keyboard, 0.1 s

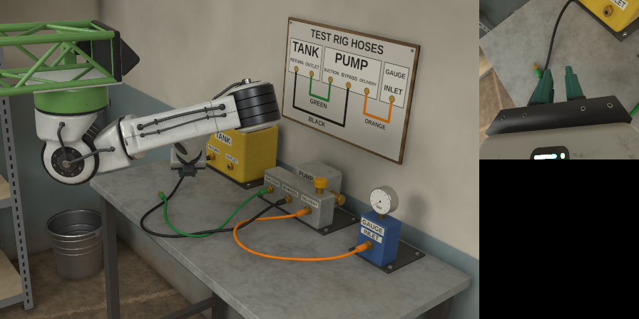R -124 676 1529, -8 71 70, 99 -1 12, 24. Base. Camera 789, 1 38 92, 100 -4 0

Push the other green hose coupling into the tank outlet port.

> a13 f9 i1 q4
